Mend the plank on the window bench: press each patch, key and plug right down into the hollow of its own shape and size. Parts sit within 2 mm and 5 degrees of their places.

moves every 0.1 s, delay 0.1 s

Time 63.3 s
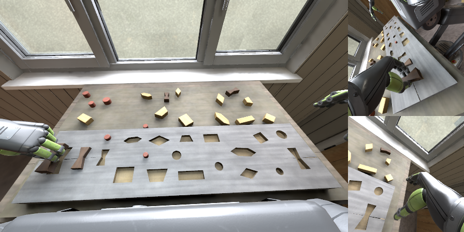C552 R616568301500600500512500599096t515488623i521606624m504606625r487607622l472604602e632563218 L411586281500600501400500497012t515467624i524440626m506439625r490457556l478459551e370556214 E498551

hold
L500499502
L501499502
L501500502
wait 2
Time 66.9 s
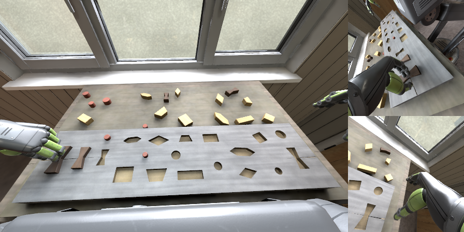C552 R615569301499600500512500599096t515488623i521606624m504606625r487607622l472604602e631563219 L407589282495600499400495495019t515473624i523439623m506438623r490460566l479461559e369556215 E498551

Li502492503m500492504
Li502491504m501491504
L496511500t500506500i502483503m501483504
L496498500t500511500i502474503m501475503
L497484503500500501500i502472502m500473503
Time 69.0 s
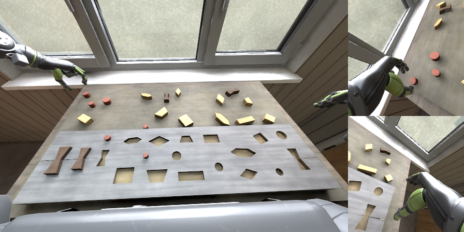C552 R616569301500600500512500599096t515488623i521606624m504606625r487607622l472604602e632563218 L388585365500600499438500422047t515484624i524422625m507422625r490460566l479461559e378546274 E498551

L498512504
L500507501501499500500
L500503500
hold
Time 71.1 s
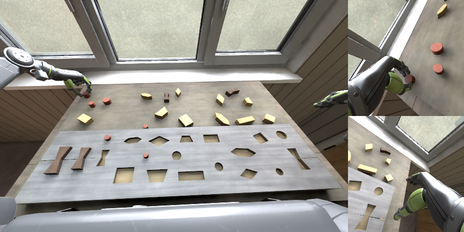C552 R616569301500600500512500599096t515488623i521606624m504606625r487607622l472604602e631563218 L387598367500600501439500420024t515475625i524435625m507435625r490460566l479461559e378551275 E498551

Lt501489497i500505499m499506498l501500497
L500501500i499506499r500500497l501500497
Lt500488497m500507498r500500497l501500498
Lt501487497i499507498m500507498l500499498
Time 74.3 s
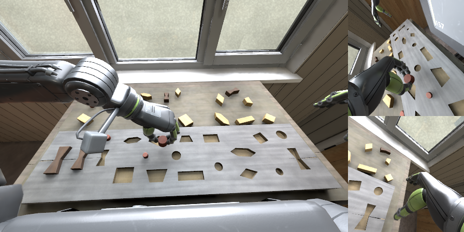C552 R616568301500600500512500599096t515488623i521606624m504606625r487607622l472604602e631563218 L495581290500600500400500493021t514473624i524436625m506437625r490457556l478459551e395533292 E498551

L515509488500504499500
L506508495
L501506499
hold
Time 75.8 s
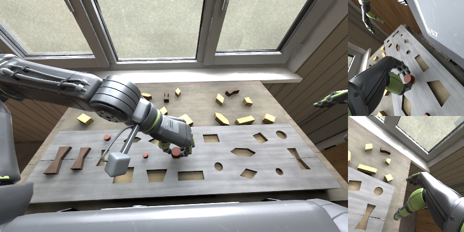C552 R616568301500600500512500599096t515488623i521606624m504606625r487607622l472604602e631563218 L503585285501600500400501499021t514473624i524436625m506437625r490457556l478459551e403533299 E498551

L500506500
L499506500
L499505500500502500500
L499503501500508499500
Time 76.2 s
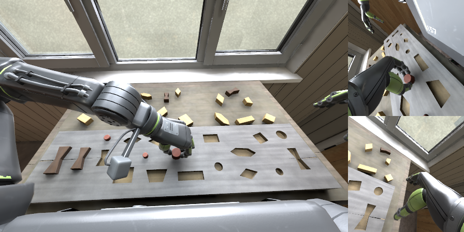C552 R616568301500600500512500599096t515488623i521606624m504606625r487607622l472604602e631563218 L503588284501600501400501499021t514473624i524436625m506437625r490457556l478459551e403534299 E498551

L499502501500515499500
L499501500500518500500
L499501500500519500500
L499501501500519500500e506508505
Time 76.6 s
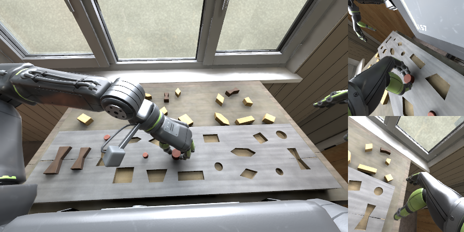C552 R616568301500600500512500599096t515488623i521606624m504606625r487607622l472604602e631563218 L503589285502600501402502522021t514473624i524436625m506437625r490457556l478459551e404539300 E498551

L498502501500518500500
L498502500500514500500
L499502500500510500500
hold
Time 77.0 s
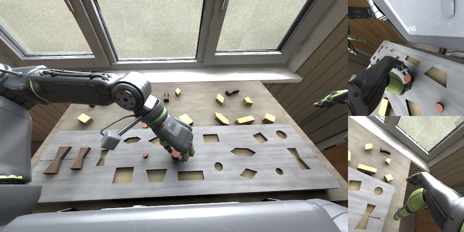C552 R615568301499600500512500599096t515488623i521606624m504606625r487607622l472604602e631563218 L503589285503600500410502544021t514473624i524436625m506436625r490457556l478459551e406543302 E498551

hold
hold
L498501501500498500500t504472490i498514495m500514493
L498502501500495500500t504468487i497516494m500516492
L497504500500489500500
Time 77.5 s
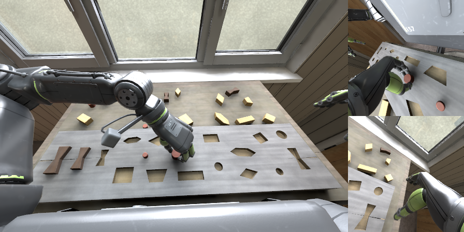C552 R615568301500600500512500599096t515488623i521606624m504606625r487607622l472604602e631563218 L503589285503600500411502546021t514472624i524436625m506437625r490457556l478459551e406544303 E498551

L497505500500484500500
L497505500500481500500
L497506500500481501500
L497506500500483501500
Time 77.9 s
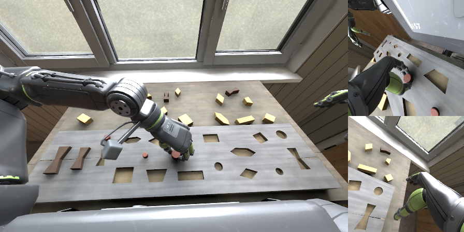C552 R615568301499600500512500599096t515488623i521606624m504606625r487607622l472604602e631563218 L503591285503600501404502526020t513471624i524436625m507435625r490457556l478459551e403541301 E498551

L497505500500486500500t506470488m498518492
L497505501500492500500
Lt510470488m499519491
hold
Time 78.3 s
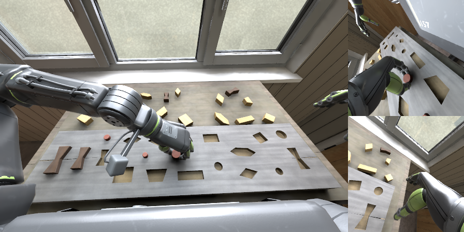C552 R615568301500600500512500599096t515488623i521606624m504606625r487607622l472604602e631563218 L503591285502600502400502508020t510471623i524436625m506435625r490457556l478459551e403538300 E498551

hold
L497504501t505484496i499509498m499510497
L497503501t499500500i499500500m499500500
L497501501t499502500i500498500m499498500e500496499
L497499501t499504500i499496500m499496500
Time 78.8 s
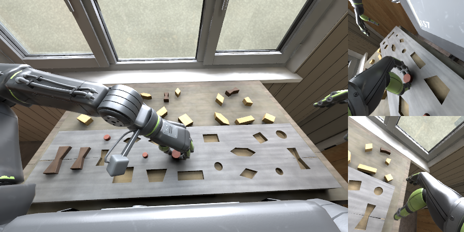C552 R615568301499600500512500599096t515488623i521606624m504606625r487607622l472604602e631563218 L503591285502600502400502508022t511471624i524435625m507434626r490457556l478459551e403538300 E498551

L498493501t501506500i500495500m499496500r500501502l500501502
L499487501t503505501i499495500m499497500r500503503l500501504
L504487501500499499500i500496500r500502506l500501503
L509491501499500497500t503501501i500499500r500501504l501501505
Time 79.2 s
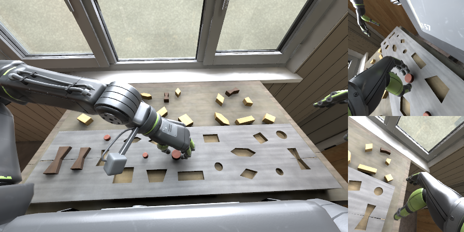C552 R615568301500600500512500599096t515488623i521606624m504606625r487607622l472604602e631563218 L502588285502600501400501507033t512477624i524429625m506429626r490459558l478459553e402535299 E498551

L514495501499500496500t502500500i500501500m501501500l501501504
L515499501499500496500r500500502l501501504
L510503500499500497500i500501500r500500502l500500502
L502505500r500500502
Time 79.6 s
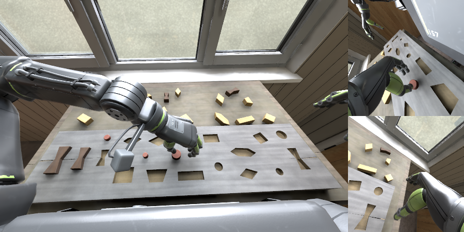C552 R616568301500600500512500599096t515488623i521606624m504606625r487607622l472604602e631563218 L508586285506600500400506507034t515478624i523429625m506429626r490460562l479461558e406535301 E498551

L498506500r500500502
L497505500r500500502
L497507500r500500502
L497509500
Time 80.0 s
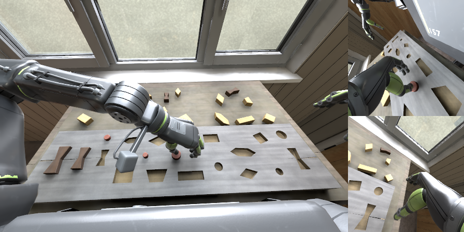C552 R615568301500600500512500599096t515488623i521606624m504606625r487607622l472604602e631563218 L509588285507600500401507507033t515477624i524429625m507429626r490460565l478461559e406537302 E498551

L496512500
L496514500t501503501
L497514500t501504502
Lt501506503
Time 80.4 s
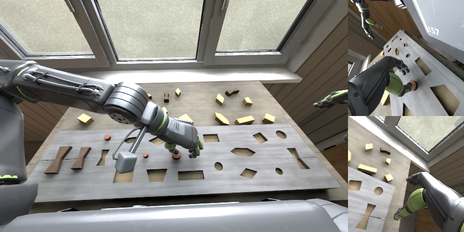C552 R616568301500600500512500599096t515488623i521606624m504606625r487607622l472604602e631563218 L508588285507600501400507507030t514474622i524429625m507429626r490460566l478461559e406537302 E498551

Lt502507503
hold
L497511501t502515502i500493500m500493499
L497498501t503524502i500487500m500487500
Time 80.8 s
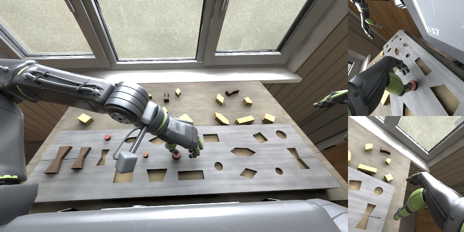C552 R616568301500600500512500599096t515488623i521606624m504606625r487607622l472604602e631563218 L508588285506600501400506507030t514474623i524429625m507429626r490460566l478461559e406537302 E498551

L498483503499499499500t503528501e497490495
L501475517500493502500t501519499
L504478532500485505500t499499499
L507488544499479504500t498492500
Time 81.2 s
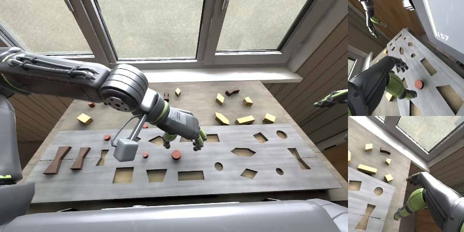C552 R615568301500600500512500599096t515488623i521606624m504606625r487607622l472604602e631563218 L508581290503600500400503499068t517500624i524416625m507417626r490460566l478461559e407532300 E498551

L507497552500476502500t499492500e511488502
L506502554500475501500e512491503
L506505551500476500500t500498500e513495505
L505511542501480499500
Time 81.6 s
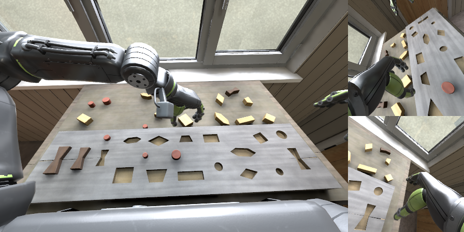C552 R615568301500600500512500599096t515488623i521606624m504606625r487607622l472604602e631563218 L511580312500600499407499464060t515491624i524416625m507416626r490460566l478461559e411527301 E498551

L504516532502485499500
L502518519501491500500
L500516508
L499511501
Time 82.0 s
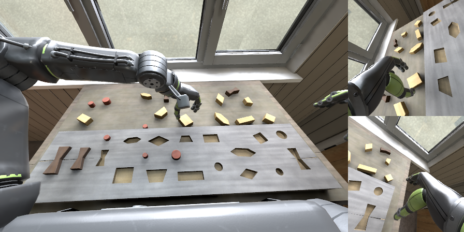C552 R615568301500600500512500599096t515488623i521606624m504606625r487607622l472604602e631563218 L513587323500600500415500447059t515491624i524416625m507416626r490460566l478461559e416529304 E498551

L499507499
L499503500
hold
hold
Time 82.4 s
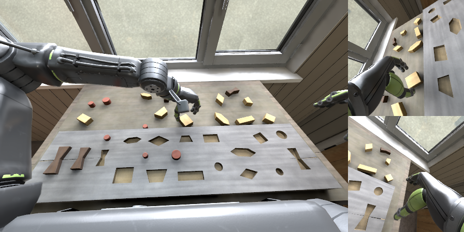C552 R615568301500600500512500599096t515488623i521606624m504606625r487607622l472604602e631563218 L513590324500600500415500447059t515491624i524416625m507416626r490460566l478461559e416531305 E498551

L499505500t500495500i500505500m500505500
L499512500
L499515500i500505500m500505500
L499515500t500496500i500505500m500506500
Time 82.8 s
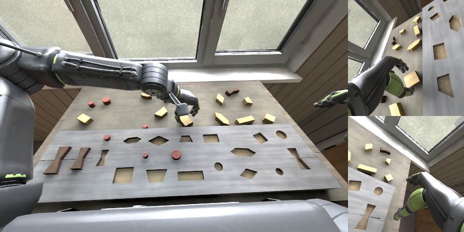C552 R615568301500600500512500599096t515488623i521606624m504606625r487607622l472604602e631563218 L513593324500600500415500447051t516487625i524420625m507421626r490460566l478461559e416532305 E498551

L499513500t499496500i500505500m500506500e502504502
L499509500t499496500i500505500m500506500
L499504500t500496500i500505500m500506500
Lt500496500i500505500m500506500
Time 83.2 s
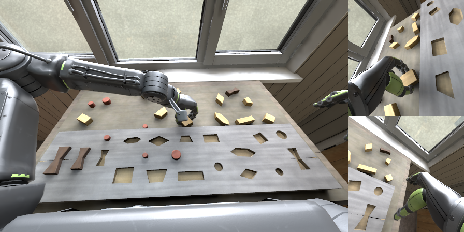C552 R615568301500600500512500599096t515488623i521606624m504606625r487607622l472604602e631563218 L513598324500600500415500447041t515482625i524426625m507427626r490460566l478461559e417535306 E498551

Lt500501500i500505500m500501500
Lt501493499i500502500m500504499
L499499500t502478495i499507498m499510496r500500497l501500498
L499494500t503465490i498513496m499515494
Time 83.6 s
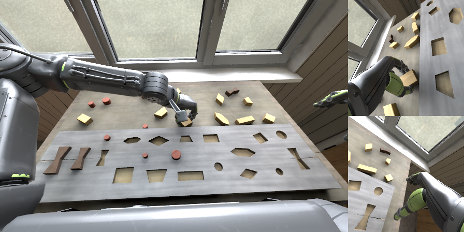C552 R615568301500600500512500599096t515488623i521606624m504606625r487607622l472604602e631563218 L513599324500600500415500447038t515482625i524429626m507430626r490460566l478461559e417535306 E498551

L499487500t503464488i498516495m499517493r500500497l501500497
L498476499t503464488i498518495m499519493r500500497
L496467497500503500500r500500497l500500498
L489465488500513500500r500500497l500500498
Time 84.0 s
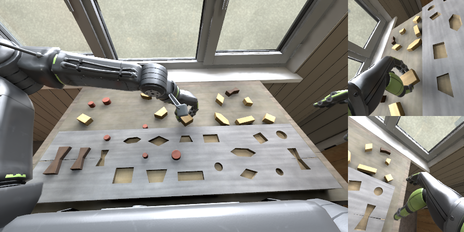C552 R615568301500600500512500599096t515488623i521606624m504606625r487607622l472604602e631563218 L513591323500600500415500448035t515480624i523429625m506430625r490460562l479460556e416532305 E498551

L481469479500523500500r500500497l500499498
L475479474499529500500
L473489472499532500500r500499497l500499498
L472496471499534500500
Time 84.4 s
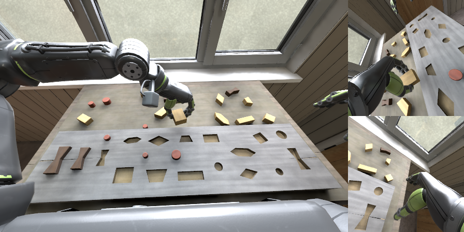C552 R615568301499600500512500599096t515488623i521606624m504606625r487607622l472604602e631563218 L504580314500600500402500480035t515480624i523429625m506430626r490460559l479460554e407531300 E498551

L472499470499534500500e483519493
L473501470499534500500t502464488r500499499l500499498e486517494
L473501470500534500500e491516496
L472501471499534501500e492514497
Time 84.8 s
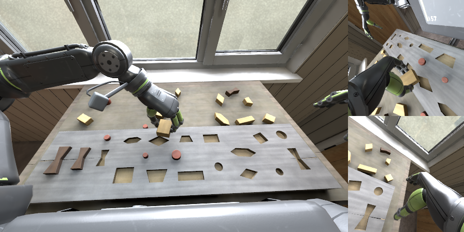C552 R616568301499600500512500599096t515488623i521606624m504606625r487607622l472604602e631563218 L493579301501600500405500531035t515480624i523429625m506430626r490459557l478459551e398539296 E498551

L472501471499534501500r499499499e495511498
L472502470499534500500e496510498
L472502470499534501500
L472501471499533501500
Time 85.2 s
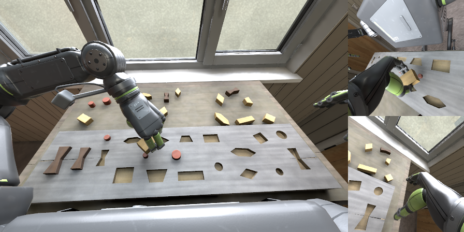C552 R616568301499600500512500599096t515488623i521606624m504606625r487607622l472604602e631563218 L481580288501600500432500573035t515480624i523429625m506430626r490458556l478458551e395544295 E498551

L472502471499533501500
L472504471500533501500e500505501
L474507473500531500500e502504501
L480510480499524500500e501505501
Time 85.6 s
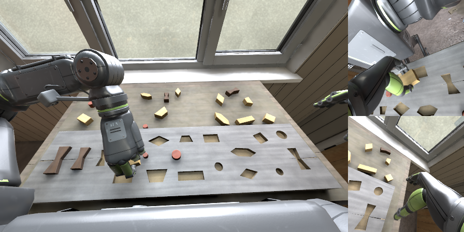C552 R616568301499600500512500599096t515488623i521606624m504606625r487607622l472604602e631563218 L469581275501600501475499597035t515480624i523429625m506430626r490458556l478458551e394547294 E498551

L487511487499516500500e500506501
L493509494499508500500e501507501
L497506498
L499503500
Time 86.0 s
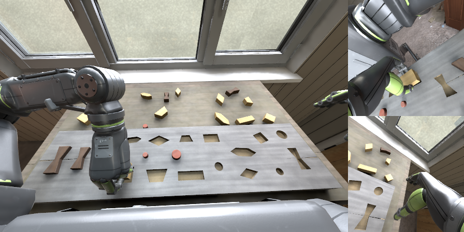C552 R616568301499600500512500599096t515488623i521606624m504606625r487607622l472604602e631563218 L465585270501600500496500600035t515480624i523429625m506430626r490458556l478458551e394550295 E498551

hold
hold
L500503499499502500500
L501507498498504500500
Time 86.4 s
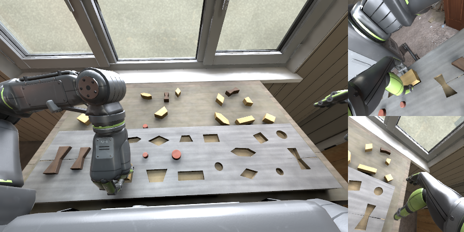C552 R616568301500600500512500599096t515488623i521606624m504606625r487607622l472604602e631563218 L465586270501600499496501600035t515480624i523429625m506430626r490458556l478458551e394550295 E498551

L500507499
L499506501500501500500
L499506500
L499506500
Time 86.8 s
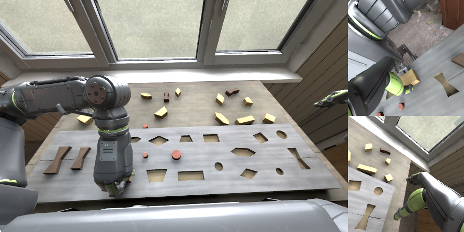C552 R616568301499600500512500599096t515488623i521606624m504606625r487607622l472604602e631563218 L465589270501600498500502600035t515480624i523429625m506430626r490458556l478458551e395553296 E498551

L499506500
L499507500
hold
L499505500
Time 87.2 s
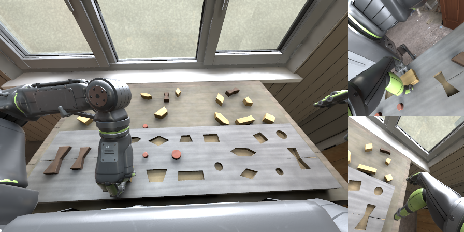C552 R616568301500600500512500599096t515488623i521606624m504606625r487607622l472604602e631563218 L465590270501600498500502600035t515480624i523430625m506430625r490458556l478458551e395554296 E498551

Lt501464488m500518493r500499500
hold
Lt501472492i499513497m500514495
L499504500t500490498i500504499m500505498
L499502500t500501500i500499500m499499500r500501500
L499501501t500503500i500497500m499497500
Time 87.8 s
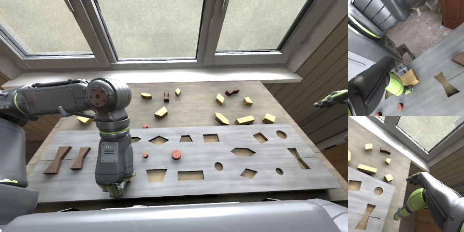C552 R616568301499600500512500599096t515488623i521606624m504606625r487607622l472604602e631563218 L465590270501600498500502600036t514481624i523430625m506430625r490457556l478458551e395554296 E498551

L499499501t500504500i500495500m499495500
L499492500t500504500i500493500m500493500r500501502l500502504
L499485501t500502500i500496500r500501506l500501503
L500486506502500500500t501500500i501499500m501498500r500501505l501502506
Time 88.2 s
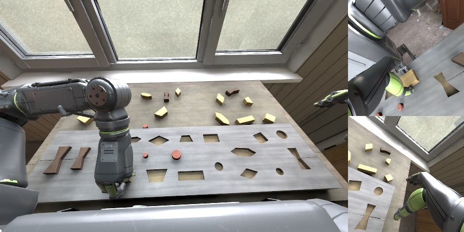C552 R616568301500600500512500599096t515488623i521606624m504606625r487607622l472604602e631563218 L465589270501600498500502600045t514485624i523424625m505425625r490458557l478459551e395553296 E498551

L500490511503500501500t501498500l501500503
L499495516505500501500r500500502l500500503
L498499519507501501500t500499500r500500502l500500502e502492501
L499504513r500500502
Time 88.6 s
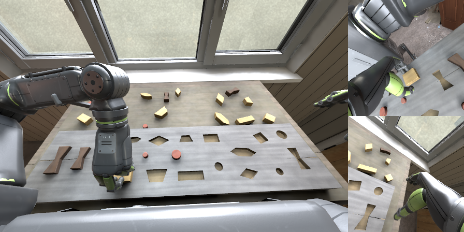C552 R616568301500600500512500599096t515488623i521606624m504606625r487607622l472604602e631563218 L465584274500600502500498600046t515484624i524423625m506423625r490459562l478460557e396550296 E498551

L499508504r500500502
L499510500r500500502l500500501
L499512500r500500502
L499515500i500498501m500498501
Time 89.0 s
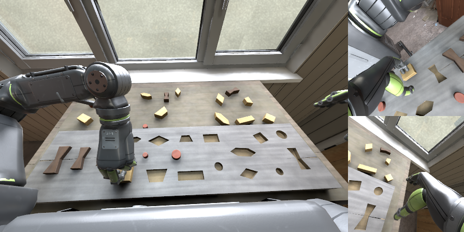C552 R616568301499600500512500599096t515488623i521606624m504606625r487607622l472604602e631563218 L465586277499600506501494600045t515484624i524424625m506424625r490459564l478460558e397550297 E498551

L499515501l501500501
L499512501i500496502m500496502
L499512502
Li500494503m500494503
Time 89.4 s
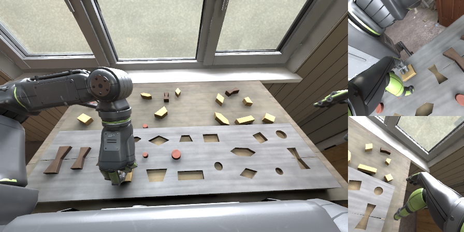C552 R616568301499600500512500599096t515488623i521606624m504606625r487607622l472604602e631563218 L465588277499600504501496600043t515484624i524426624m506426624r490459566l479460559e396552297 E498551

Li500493502m500493503
L499510502t500503500i499490502m500490503
L499496502i499488501m500489502
L500482504503498500500t500502500i500488501m500488502
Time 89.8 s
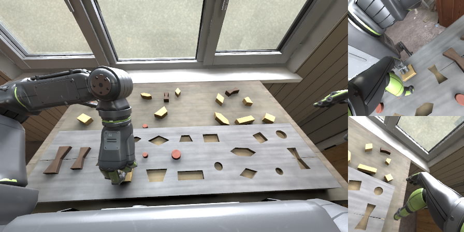C552 R615568301499600500512500599096t515488623i521606624m504606625r487607622l472604602e631563218 L465588277499600504501496600044t515484624i524426625m506425624r490459566l479460560e396552297 E498551

L507477518499492499500i500497500m500496500
L514480535496486498500i501504500m500503499e505492504
L518489548496481499500m500505499e510495507
L521497556498478499500i500504499m500504499e513497509
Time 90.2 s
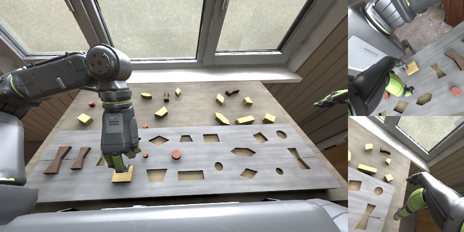C552 R616568301500600500512500599096t515488623i521606624m504606625r487607622l472604602e631563218 L468580285500600502489498599055t515486624i523416626m506416626r490459566l479460560e398548298 E498551

L522500558500476499500
L522500559501475500500
L522502557501476500500
L522504555501477500500e521497511
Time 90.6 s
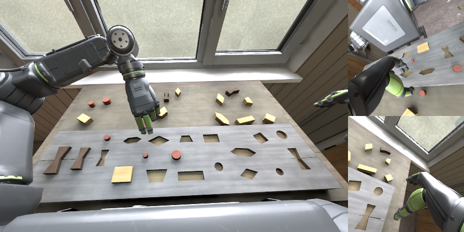C552 R616568301500600500512500599096t515488623i521606624m504606625r487607622l472604602e631563218 L476579306500600499459501591051t515486624i523420625m506419625r490459566l479460560e405547302 E498551

L519509549501480500500e519498509
L515513541501483499500
L510518526501489499500
L505519513501494499500
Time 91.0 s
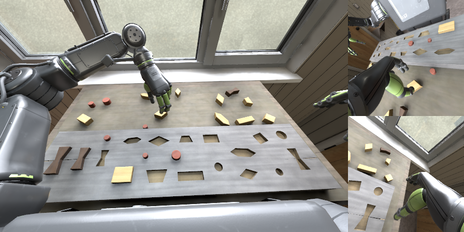C552 R616569301500600500512500599096t515488623i521606624m504606625r487607622l472604602e631563218 L486584331500600499430501572051t515486624i523420625m506419625r490459566l479460560e414548307 E498551

L501514504
L499508501
hold
L500501499
